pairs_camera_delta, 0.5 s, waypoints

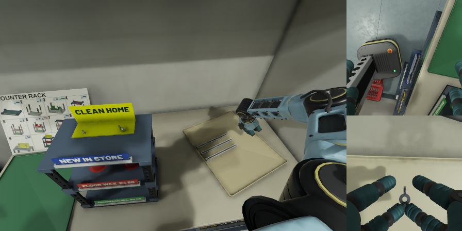R 399 71 837, 43 45 78, 49 61 -62, 18, tips 19 -17 131, 19 17 131, -19 7 128, -19 -7 128. L -488 366 277, 8 69 72, -38 -65 66, 112, tips 19 66 131, 19 -66 131, -19 -66 131, -19 66 131. Base. Head -32 44. Camera 1577, 0 -72 -70

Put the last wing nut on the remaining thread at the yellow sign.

R: position x=-165 y=-30 z=-155 rotation rx=-0.3 ry=-6.6 rz=-6.2 grip=-1 thumb thumb_x=-1 thumb_y=+1 thumb_z=+0 index index_x=+0 index_y=+0 index_z=+0 middle middle_x=+0 middle_y=-11 middle_z=-6 ring ring_x=+0 ring_y=+11 ring_z=-6 | L: position x=+0 y=+0 z=+0 rotation rx=+0.1 ry=+0.0 rz=+0.0 thumb thumb_x=+0 thumb_y=+0 thumb_z=+0 index index_x=+0 index_y=+0 index_z=+0 middle middle_x=+0 middle_y=-1 middle_z=+0 ring ring_x=+0 ring_y=+0 ring_z=+0 | base forward=+0 left=+0 turn_left=+0.0
